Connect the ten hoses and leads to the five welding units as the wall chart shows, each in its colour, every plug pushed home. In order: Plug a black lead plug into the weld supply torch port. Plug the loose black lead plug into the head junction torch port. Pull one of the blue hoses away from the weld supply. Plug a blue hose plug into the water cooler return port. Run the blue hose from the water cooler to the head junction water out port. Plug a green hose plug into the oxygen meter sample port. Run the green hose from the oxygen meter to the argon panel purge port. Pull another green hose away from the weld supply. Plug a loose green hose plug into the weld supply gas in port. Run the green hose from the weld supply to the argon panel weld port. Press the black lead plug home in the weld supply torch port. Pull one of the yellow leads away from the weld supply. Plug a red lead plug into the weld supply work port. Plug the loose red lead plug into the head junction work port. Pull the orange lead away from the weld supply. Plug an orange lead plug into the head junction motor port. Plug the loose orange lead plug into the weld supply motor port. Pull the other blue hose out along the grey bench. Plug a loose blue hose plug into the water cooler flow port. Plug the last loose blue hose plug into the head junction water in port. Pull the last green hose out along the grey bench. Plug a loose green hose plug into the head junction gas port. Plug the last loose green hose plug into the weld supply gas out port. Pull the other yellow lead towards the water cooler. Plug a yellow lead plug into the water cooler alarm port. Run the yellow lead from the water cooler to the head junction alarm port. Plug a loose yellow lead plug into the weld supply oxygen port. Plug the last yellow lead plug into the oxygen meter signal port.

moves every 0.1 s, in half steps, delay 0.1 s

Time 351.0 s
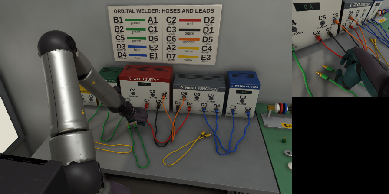C532 R480679475483591537594504533006t518532607i518562607m506543574r490540566l479539560e437557403

hold
hold
R502504497
hold
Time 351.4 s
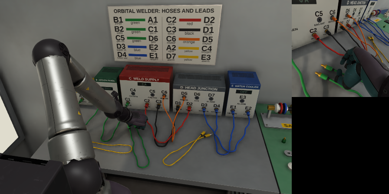C532 R480683475488591539596500529006t518532607i518562607m506543574r490540566l479539560e430564407

hold
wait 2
R503500495
R505500496
hold
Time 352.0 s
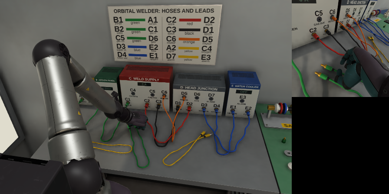C532 R481683475488591539596500529006t518532607i518562607m506543574r490540566l479539560e430564407

hold
hold
R497512508501492498500t500499500
R495526518501484498500
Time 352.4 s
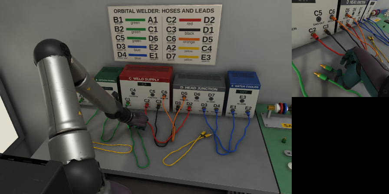C532 R481683475488591539596500529006t518532607i518562607m506543574r490540566l479539560e430564407

R492540526500478500500
R494546527502476501500
R494546520502482501500
R496542509
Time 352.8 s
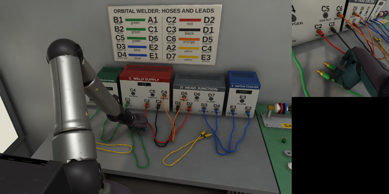C532 R480689479485592537592500538007t518531607i518562607m506543574r490540566l479539560e440566411

R498528503
hold
hold
Rt500505500i501496501
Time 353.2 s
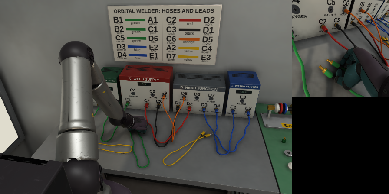C532 R479694480483591537591500542007t518531607i518562607m506543574r490540566l479539560e445569414

hold
Ri500495500
Ri500494499
Rt499499499
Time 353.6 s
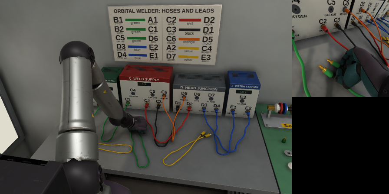C532 R479694480482591537590500543003t518533607i519558608m506543574r490540566l479539560e446568414

Ri500495500
Rt499501499i500499499r500500499l500500499
Rt500505499i501497498m500500497r500500498l500500498
Rt500506498i501496497r500500497l501500497
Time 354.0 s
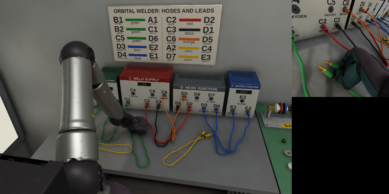C532 R479694480482591537590500543001t518532606i519554608m506543574r490540566l479539560e446569414

R502498497m500500497r500500497
R502490497t500505498m500500497r500500497l501500497
R502472497m500500497r500500497
R501460498t500505498m500500497r500500497l500500498
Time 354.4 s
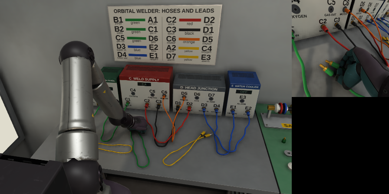C532 R479694480483591537590500543000t518534606i519554607m506544571r490540563l479539557e445568414

R499464497i501496498m500500497r500500497l500500498
R501476498
Rm500500497r500501497l500501498
hold
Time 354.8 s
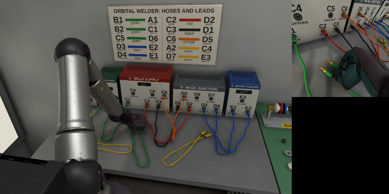C532 R479689480483591537591500542000t518535606i519554607m506544567r490540559l479539554e444565411

Ri500495498m500500497l500501498
hold
Rt500505498m500501498r499501499l500501499
Rt500504499i501497499m500501500r499502500
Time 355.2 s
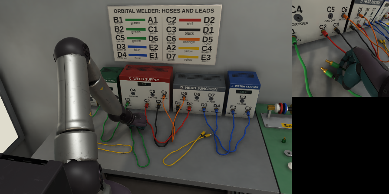C532 R479688480483591537591500542000t518535606i519553608m506544563r491540557l479541552e443565411

R505482496500502500500m500500502l500500501
R512454496500506500500r500501502
R522424493498512499500i500496498m500500502
R530406491498516499500r500500501l501500501
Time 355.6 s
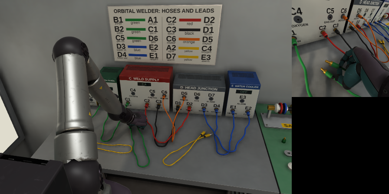C532 R480686480483591537591500542000t518535607i519554608m506544565r490542557l478541552e442563410

R532396492498518499500t500505498
R555400496497522501500t500505497i501495497
R587412499498528499500t500506497i501494497m500500499r500500499l500500499
R619436501497532498500t500505497i501495497m500500498r500501498
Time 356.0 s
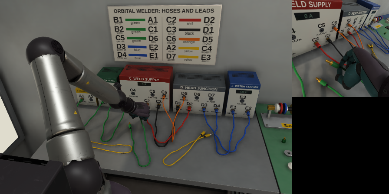C532 R485672479487592537595500533000t518535607i519554608m506544565r490542558l479541553e425562403

R640462501497536498500t500504498i501496498m500500499r500500499
R652482502496536499500m500500501
R656492499496536499500r500500501l500500501
R657498498496536499500r500500501
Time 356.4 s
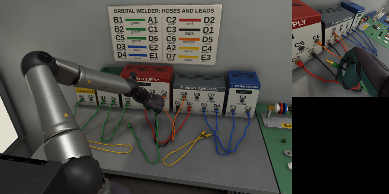C532 R506664480495593537599500515000t518535607i519553608m506544564r490542557l478541552e419574409

R657498498496536499500
R658500500496534499500e585586563
R657504505496532499500
R643522522496528499500
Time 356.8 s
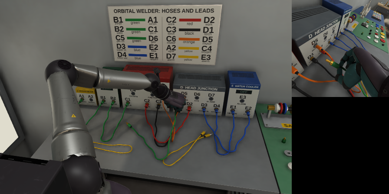C532 R531664480501594535600500495000t518535607i519553608m506544565r490542558l478541553e430586420

R623540542498524499500m500500501
R589546558498516499500
R557538563t500505498l501500500
R529522547t500506497i501495497m500500499r500500499
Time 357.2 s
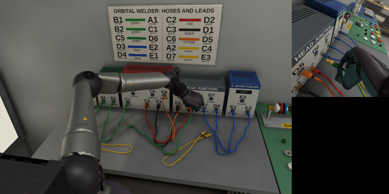C532 R552668486506595532598500481000t518535607i519553608m506544566r490542558l478541553e447601427

R513510528i501494497m500500498l500500499
Rt500507497r500501498l500501499
Rt500505498i500496498m500501498l500501499
Rt500504498m500501500
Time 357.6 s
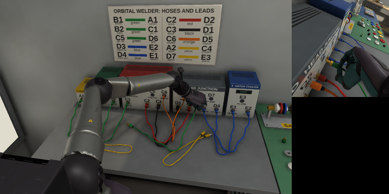C532 R556671492507595532598500479000t518535607i519553608m506544564r490542557l478541552e453607428

Rm500500501r500499501l501499501
Rm500499502
hold
R499498497
hold
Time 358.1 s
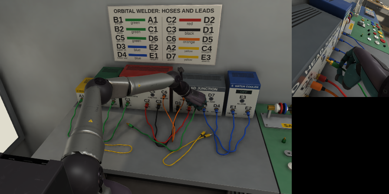C532 R556671492507595532598500480000t518535607i519553608m506544565r490542558l479541553e453607428

hold
R499498502
R498496506
R499498509
R502496511
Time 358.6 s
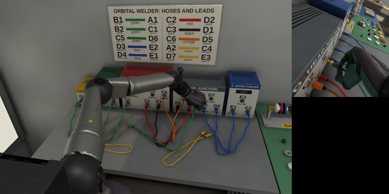C532 R555671493507594532598500480000t518535607i519553608m506544565r490542558l479541553e453607428

R503492509
R505486511
R505486511
R506488513
